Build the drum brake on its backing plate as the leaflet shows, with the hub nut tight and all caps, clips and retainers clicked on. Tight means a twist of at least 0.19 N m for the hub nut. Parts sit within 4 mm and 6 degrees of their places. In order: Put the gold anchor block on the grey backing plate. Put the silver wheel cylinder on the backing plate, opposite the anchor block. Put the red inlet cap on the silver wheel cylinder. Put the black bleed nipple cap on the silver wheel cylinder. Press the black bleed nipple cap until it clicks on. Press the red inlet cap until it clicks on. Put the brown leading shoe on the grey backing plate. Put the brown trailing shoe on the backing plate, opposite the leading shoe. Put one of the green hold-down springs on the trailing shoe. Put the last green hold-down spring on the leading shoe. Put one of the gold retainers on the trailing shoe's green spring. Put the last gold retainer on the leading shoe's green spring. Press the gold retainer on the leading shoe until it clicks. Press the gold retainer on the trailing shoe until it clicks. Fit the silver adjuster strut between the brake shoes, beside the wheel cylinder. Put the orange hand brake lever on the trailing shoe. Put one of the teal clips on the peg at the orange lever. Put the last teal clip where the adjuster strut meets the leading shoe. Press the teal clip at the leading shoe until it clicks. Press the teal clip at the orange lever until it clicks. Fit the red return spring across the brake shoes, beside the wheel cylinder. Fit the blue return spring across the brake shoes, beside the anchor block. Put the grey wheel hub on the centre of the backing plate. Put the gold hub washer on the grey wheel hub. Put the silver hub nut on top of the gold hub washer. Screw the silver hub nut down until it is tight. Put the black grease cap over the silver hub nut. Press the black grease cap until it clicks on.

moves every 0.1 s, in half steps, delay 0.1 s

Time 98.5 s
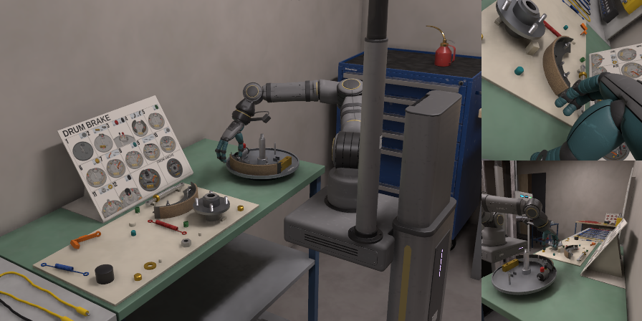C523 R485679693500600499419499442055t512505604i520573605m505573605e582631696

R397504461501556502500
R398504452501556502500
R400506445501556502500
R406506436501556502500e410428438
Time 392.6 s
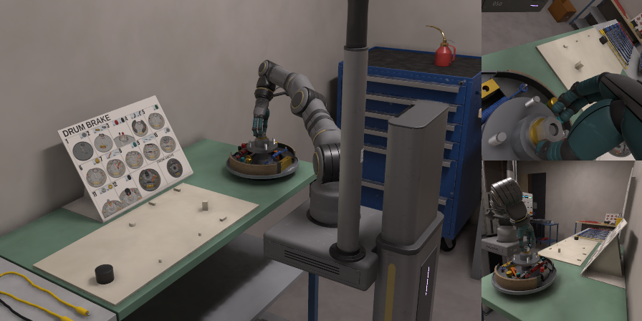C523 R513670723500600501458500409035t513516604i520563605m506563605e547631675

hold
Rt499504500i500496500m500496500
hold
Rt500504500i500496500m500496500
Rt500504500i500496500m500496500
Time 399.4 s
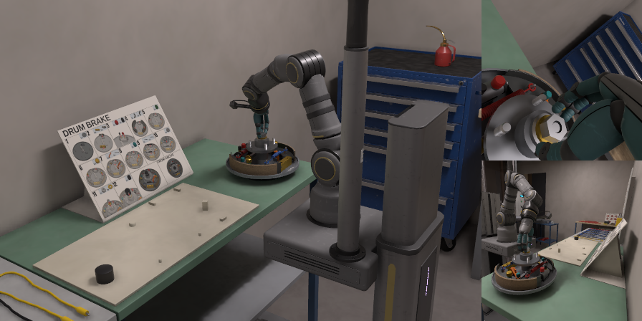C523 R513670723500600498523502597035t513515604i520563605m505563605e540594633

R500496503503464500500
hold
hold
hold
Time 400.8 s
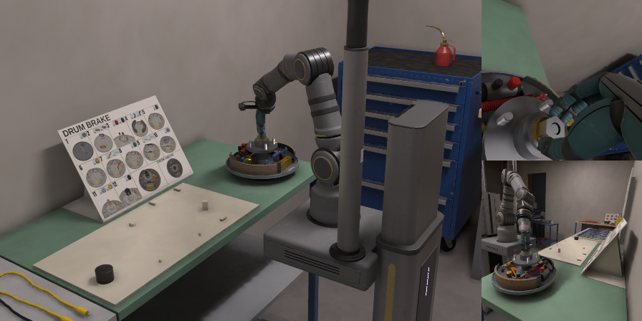C523 R513670723500600500500500600023t513522604i520556606m505557605e545592632

Rt499503500
Rt500504500
hold
Rt501507498i499495499m500496499
Rt502519493i498489497m500490496
Rt503530486i498483494m499484493
R500500503500502500500t503527488i498485495m499486494
R501498502500506500500t502521492i499489497m499489496
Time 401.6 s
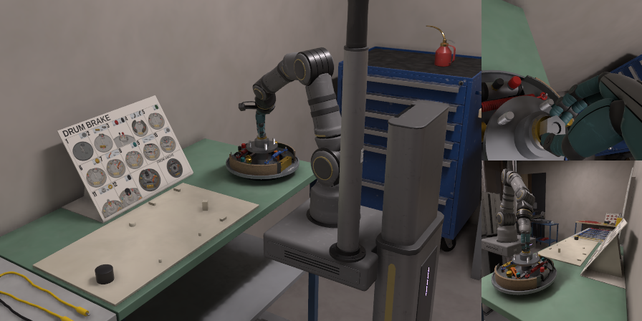C523 R512670723500600500500500600018t513526604i520556605m505557605e545592632

R502498503500518500500t502524490i498489497m500487495
R501498502500536500500t503527488i498488496m500485494
R501500502500550500500t504530485i497486495m500484493
R501500502500560500500
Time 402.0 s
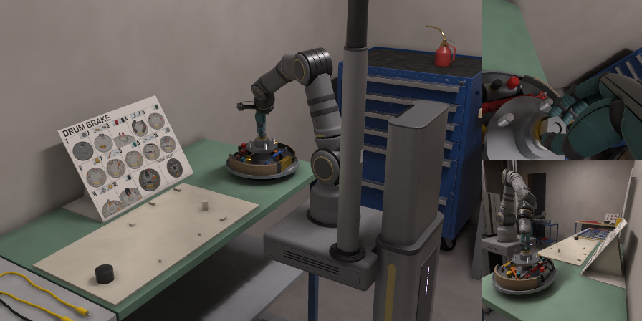C523 R512670723500600500507500600016t513526604i521554605m504557605e544592632

R501498502500564500500t504531485i497485495m500482493
R503498500500566500500
R503498500499566498500
R503500500500566497500
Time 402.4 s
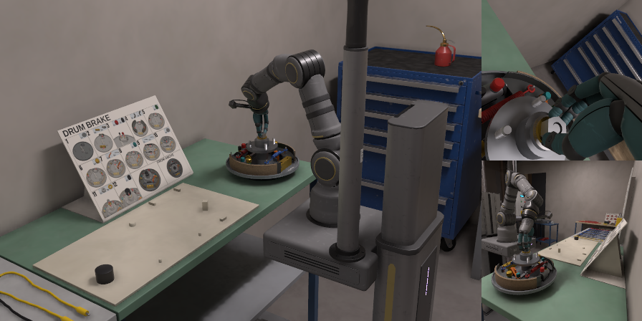C523 R512670723499600500537501593016t512526604i520554605m505557605e539594633

R503500500499566498500
R503500498500566500500
R503500498500568500500
R503500498500568500500
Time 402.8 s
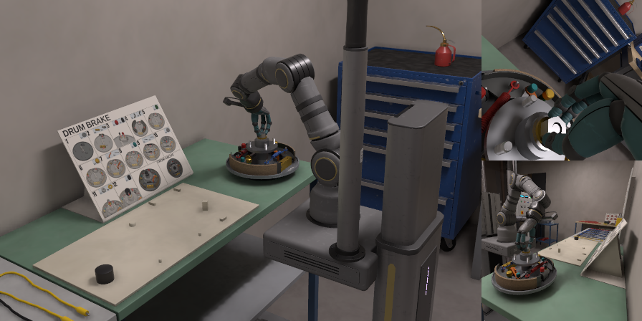C523 R512670724500600500566500575016t511526604i520553605m505557605e533598637

R505500496499568498500
R505500496499566498500
R504500495497566500500
R505500494497568500500t510531485i497487495m499480491
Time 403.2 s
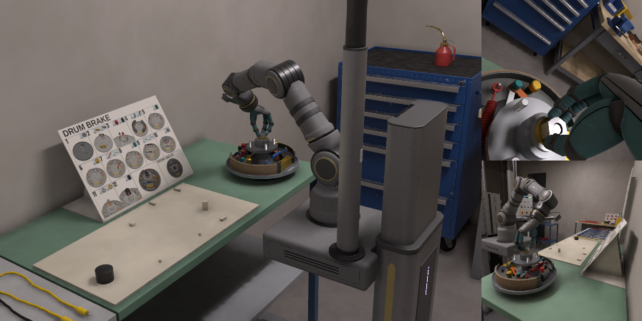C523 R512670724500600501587500549016t508527603i521552605m506558606e527603641

R504500492498556501500
R506500491498538501500t513531484m498479490
hold
Rt516531485i497489496
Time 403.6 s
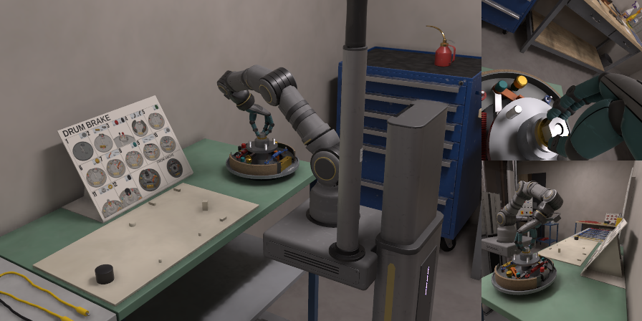C523 R512670725500600501598500522015t505527603i521551604m509558606e523609647

Rt517532484m496478490
hold
Rt517531485
Rt509516495i498495498m495488496
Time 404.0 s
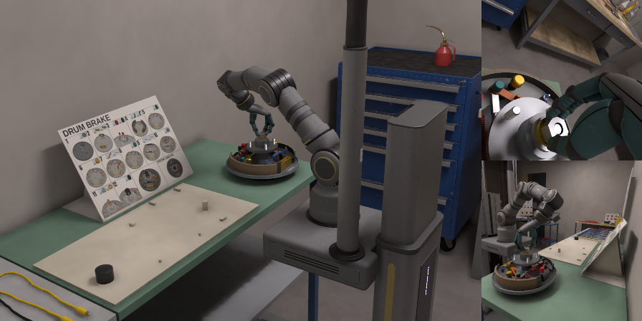C523 R512670724500600501598500519015t506527603i522550605m511558605e522610647

Rt499500500i499500500m499500500
Rt499499500i499501500m499501500
Rt500499500i499502500m500501500
Rt500499500i499501500m500502500
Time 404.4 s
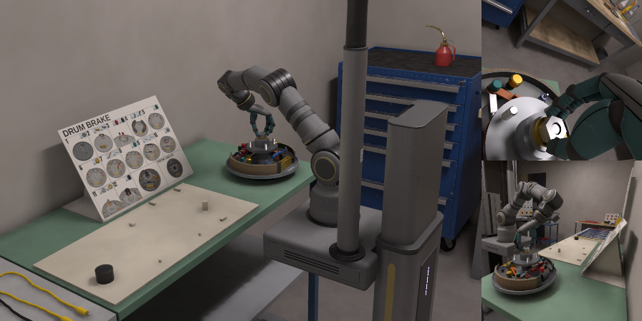C523 R513670724500600500598500518019t505524604i523553605m510559606e523610647

Rt500497499i500501499m500503499
Rt503490500i499508499m499508499
Rt505491501i499510500m497506500
Rt506493501i497511500m497502500
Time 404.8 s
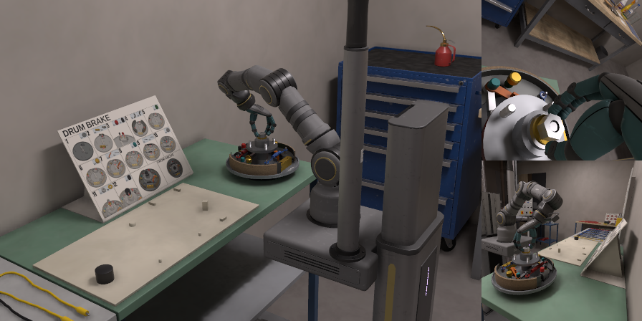C523 R513670723500600500598500518029t506519603i522558605m509564605e523610647

Rt505497501i498504501m497498501
Rm498498500
Ri500498500
hold
Ri500499500
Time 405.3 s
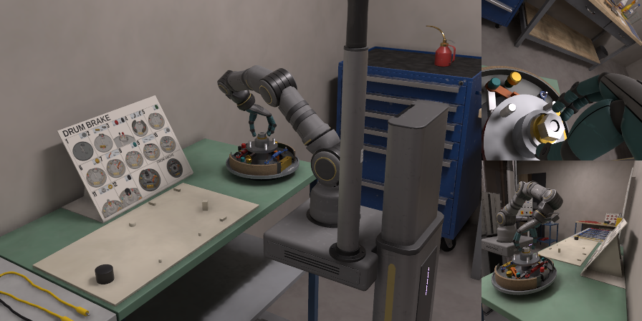C523 R513670723499600500598501518037t512515605i520564605m506564605e523610647

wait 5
R501498502
hold
hold
hold
R488476481500490500500t501497500i500504500m500503500
R475454461500480500500t501491500i500509500m500509500
R456452433500466500500i500510500m500509500
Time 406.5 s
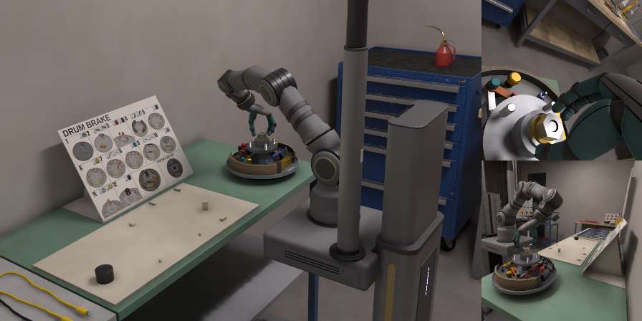C523 R512669722499600500598501520039t512514605i520565605m506565605e523609647

R446468413500456500500t500493500i500507500
R438488399499450498500
R434500394499446498500
R431506394499446498500
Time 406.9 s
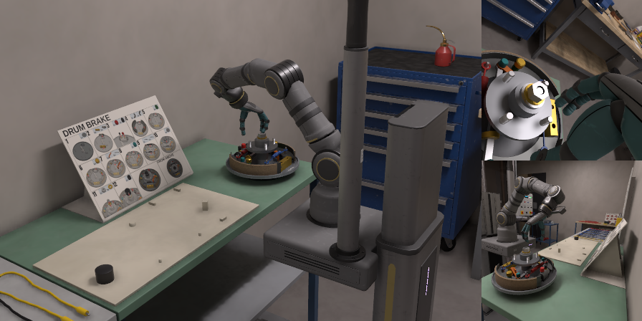C523 R504664710500600500591500541055t513506605i520574606m506573605e526601636

R425508396500444500500
R415508402500444500500
R402508408500444500500
R395508409500444500500
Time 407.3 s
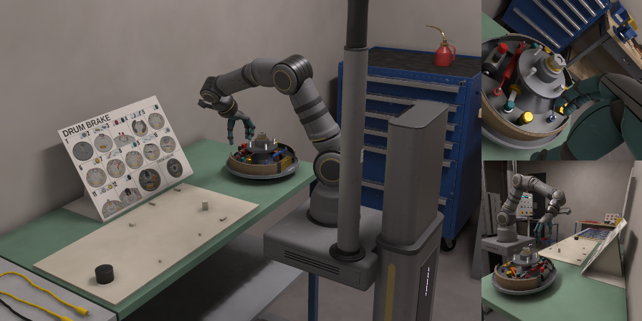C523 R493665694500600500576500565056t513505605i520574606m506573605e531595627

R392508409498446501500
R395510402498446501500
R398508397498446501500
R403510390500444500500
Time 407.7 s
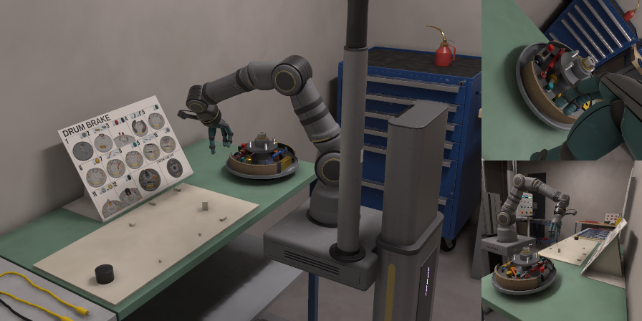C523 R477666680500600500555500584056t513505605i520574606m506573605e530595622

R408508386500444500500
R416508383500444500500
R422508381498444501500
R429508381498444501500
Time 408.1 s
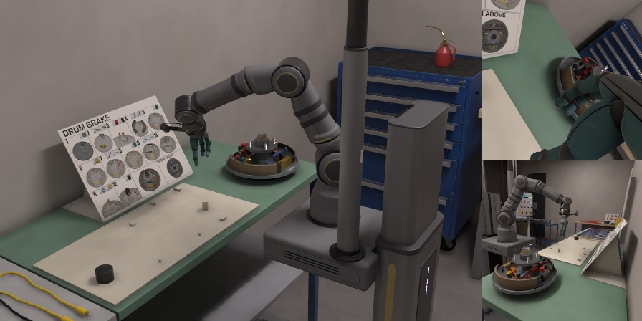C523 R463668663500600500528499596056t513505605i520574606m506573605e529595618

R433510380498444501500
R439510381498444501500
R445510381500444500500
R450510382500446500500
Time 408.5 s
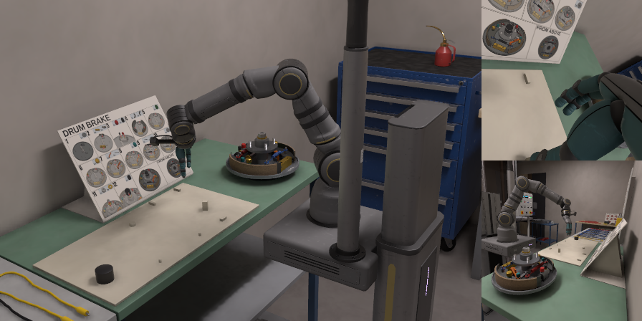C523 R453669645500600500499500600056t513505605i520574606m506573605e529595614

R456510383500446500500
R461512386498446501500
R463512390498444501500
R469514393498444501500
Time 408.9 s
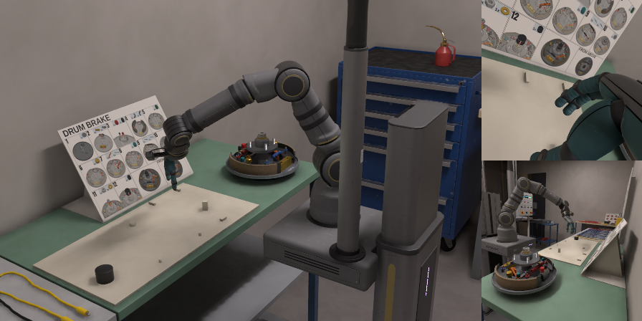C523 R446671628500600500472500596056t513505605i520574606m506573605e529595611

R469514397498444501500
R469514397500444500500
R465514398500444500500
R454516397500444500500
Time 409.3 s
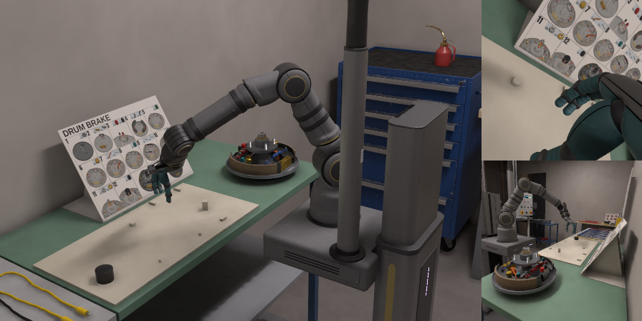C523 R441673612500600500445500584056t513505605i520574606m506573605e528596608

R445516396498444501500
R437518395498446501500
R436518393498444501500
R433518393498444501500
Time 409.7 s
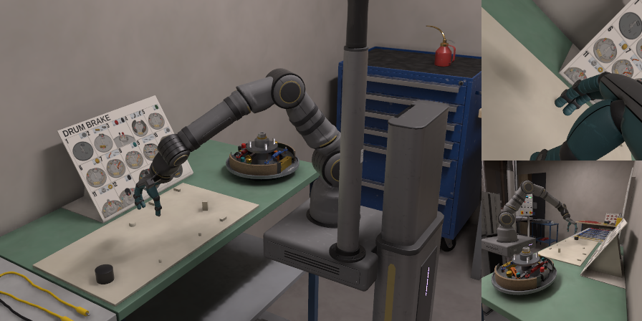C523 R433676596500600500424500565056t513505605i520574606m506573605e524598605

R433518393498444501500
R433520395498444501500
R433522395498444501500
R433522395498444501500
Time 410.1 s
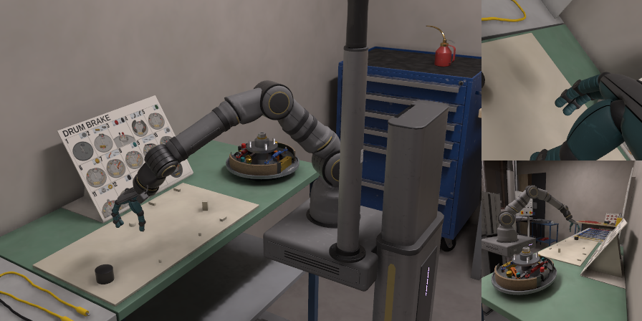C523 R423679579500600501408500540056t513505605i520574606m506573605e516605602

R434524397498446501500
R440532408498452501500
R448538422498460501500
R466532448498472501500
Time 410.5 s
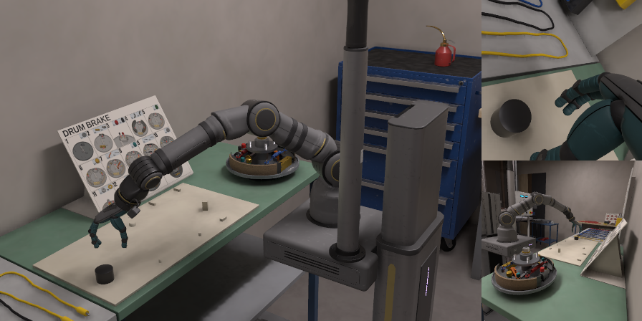C523 R413683564501600501401500514056t513505605i520574606m506573605e508615599

hold
R493508490
hold
hold
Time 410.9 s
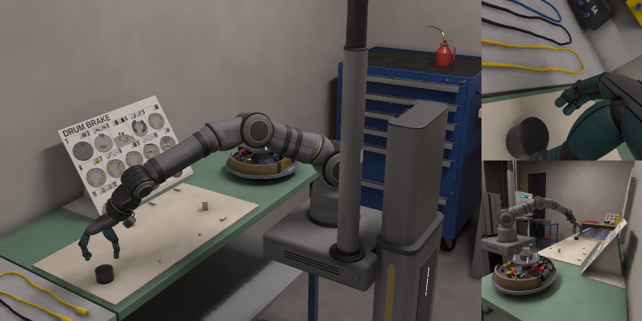C523 R410686559500600500400500504056t513505605i520574606m506573605e503622597

hold
R503520500
R504540499
R504554499
R503554500
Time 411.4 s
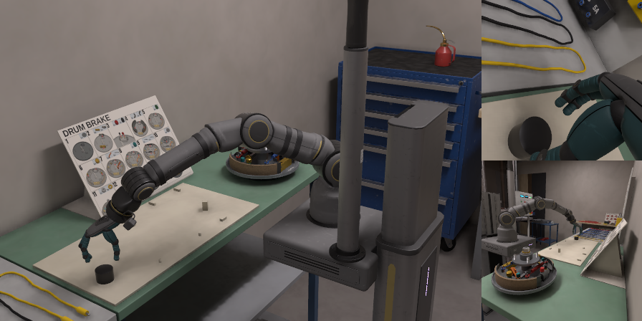C523 R410688559500600500400500504056t513505605i520574606m506573605e503623597

R501546502
R501536502
R501524502
R501512502
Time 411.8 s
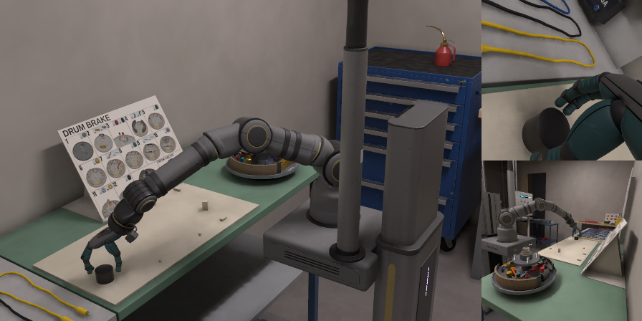C523 R410696558500600500400500504056t513505605i520574606m506573605e502625596

hold
hold
hold
hold
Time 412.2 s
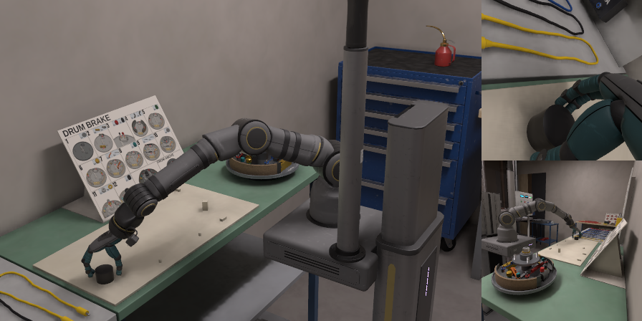C523 R410698558500600500400500504056t513505605i520574606m506573605e502626596

Rt500505500i500496500m500495500
hold
Ri500496500m500495500
Rt500504500i500495500m500495500
Rt500504500i500495500m500495500
Rt500504500i500495500m500495500
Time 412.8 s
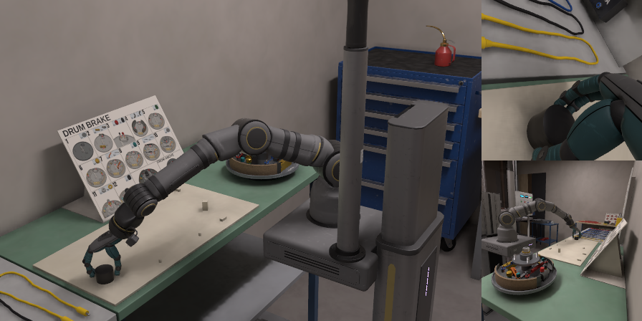C523 R410698558500600500400500504046t513510605i520569606m506568605e502626596

Rt500504500i500495500m500495500
Rt500499500i500494500m499500500
Ri500494500m500501500
Rt500503499i500499499m500498499
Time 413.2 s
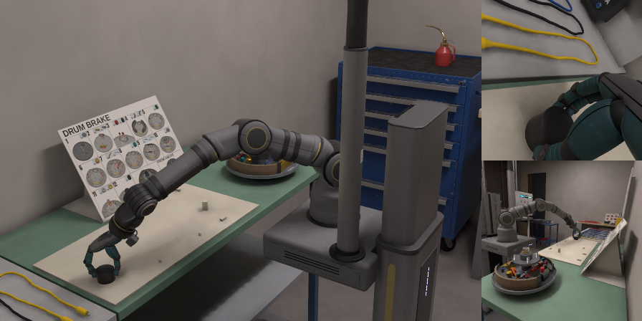C523 R410698558500600500400500504040t513512605i520563606m505564606e502626596

Rt501510499i499498499m500496499
Rt501509499i499500499
Rt500507500i499498500
Ri500497500
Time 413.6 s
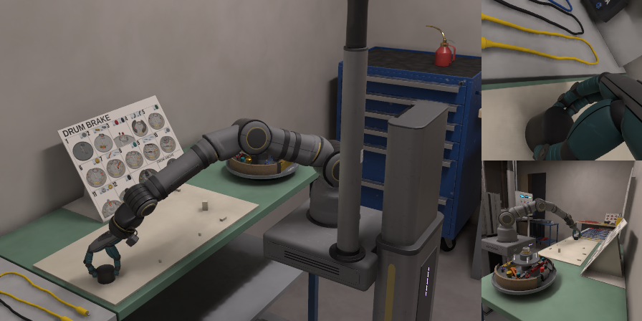C523 R410698558500600500400500504039t513513604i520563605m505564605e502626596

Rt500507499m500496499
Rt500508499i500496499
Rt500509499i499495499m500495499
hold
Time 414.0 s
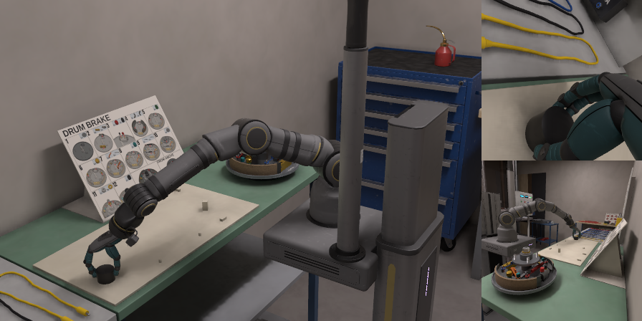C523 R410698558500600500400500504038t513513605i520563605m505564605e502626596

Rt500509499
R502484506t500510499m500495499
R508458514e507474520
R521438537500502500500
R542432571500506500500m500494499
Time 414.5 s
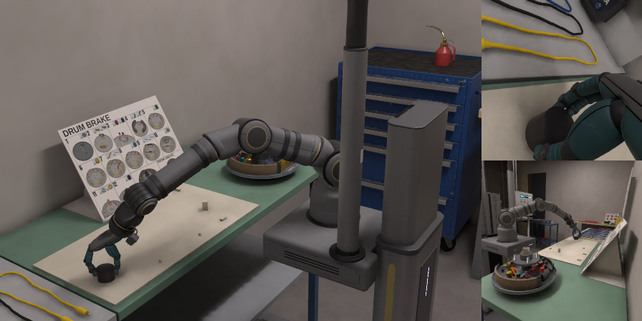C523 R410696559500600500400500504038t513513605i520563605m505564605e502625596

R562440601500508500500
R575450621500512500500t500512498i500494499
R582456631500512500500
R585460634499512498500
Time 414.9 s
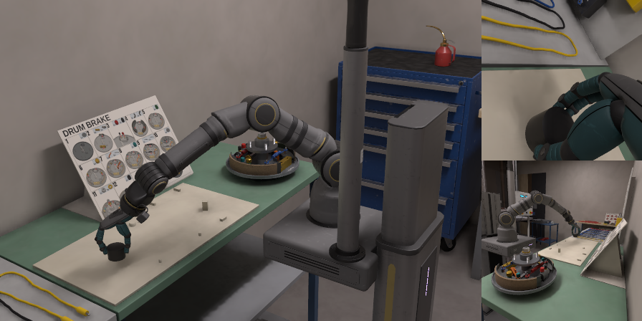C523 R417687570499600500400499508038t513513605i520563605m505563605e509611604

R573460638499512498500
R555460644500514497500
R531460650500516497500
R512460654502516499500
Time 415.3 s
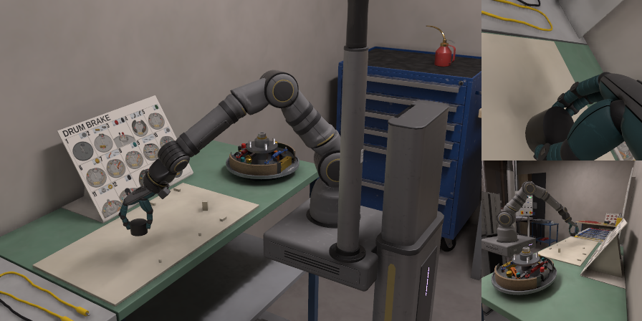C523 R428681590499600499401499514037t512513604i520563605m505564605e522599612

R502462657500514500500
R500466658500512500500
R504468660500512500500
R510470658500512500500
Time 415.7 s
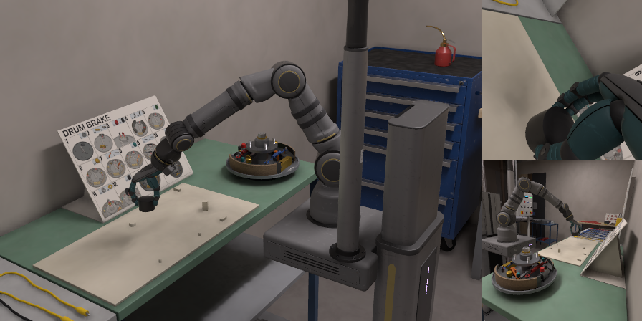C523 R430675613500600500402500521037t512513604i520563605m505564605e527596619

R519472659500512500500
R527476658500510500500
R535478657500510500500
R542480654500510500500
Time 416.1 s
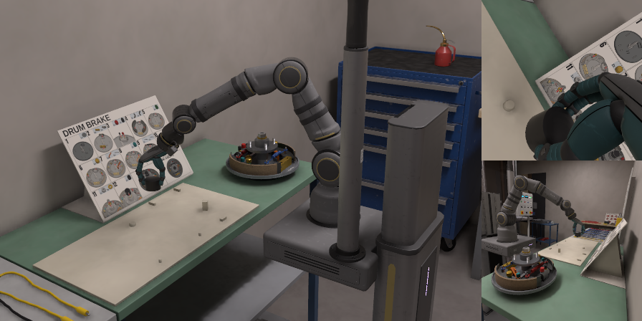C523 R432671637500600500404500527037t512513604i520563605m505564605e531595626

R551480652500510500500
R559480649502510499500
R566482646500510500500
R574482643500510500500
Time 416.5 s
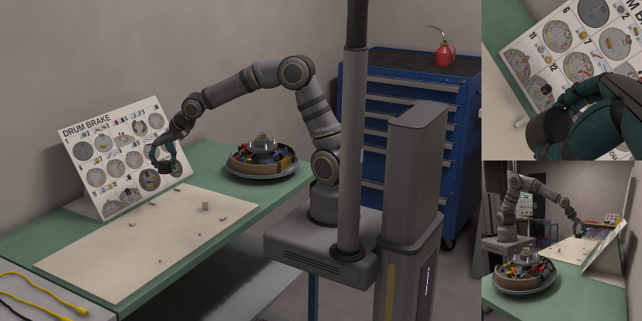C523 R438668659500600500405500532037t512513604i520563605m505564605e535595633

R581484639500508500500
R590484635500508500500
R597486630500508500500t502512498m500493498e548500534
R602486623500510500500e550500530
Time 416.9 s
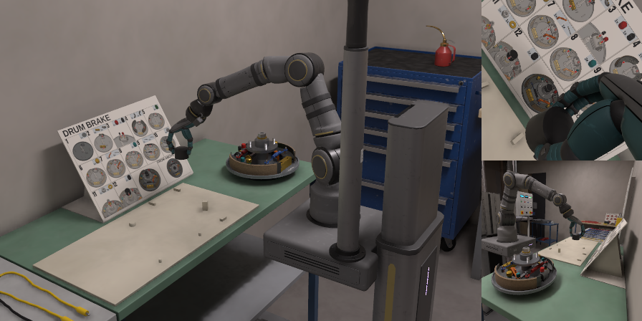C523 R450666680500600500407500536037t512513604i520563605m505564605e541595638

R610486617500510500500
R615486611500510500500
R620486605500510500500
R625486598500510500500
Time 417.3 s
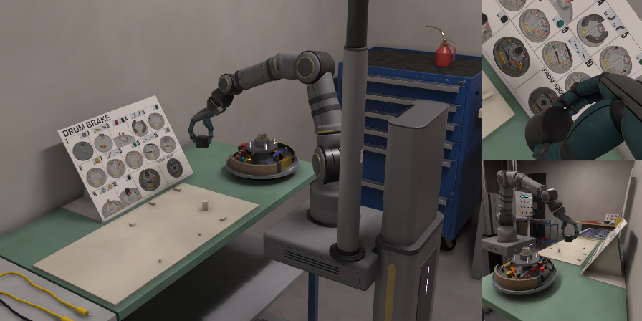C523 R466664698500600500409500541037t514513604i520563605m505563605e548595642

R629486593500512500500
R634486586500512500500
R639486580502512499500t500512498
R643486572502512499500
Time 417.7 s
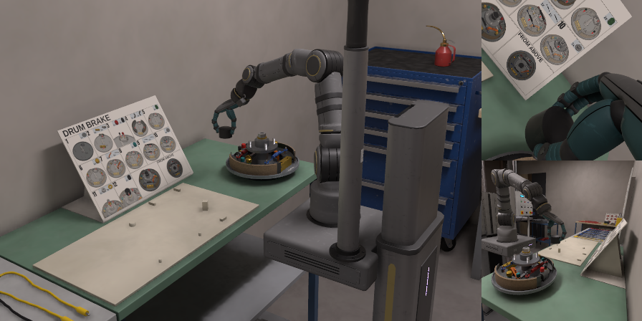C523 R485662713499600500411500546037t514513604i520563605m505563605e555595644

R637494557500512500500
R622508538499512498500
R591516521499510498500
R557516509
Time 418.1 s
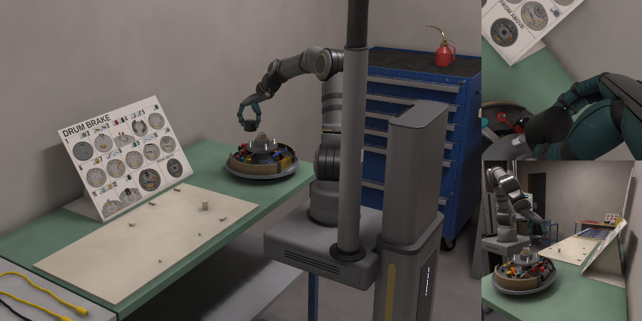C523 R505661722499600500414499551037t513513604i520563605m505563605e561594643

hold
hold
hold
hold
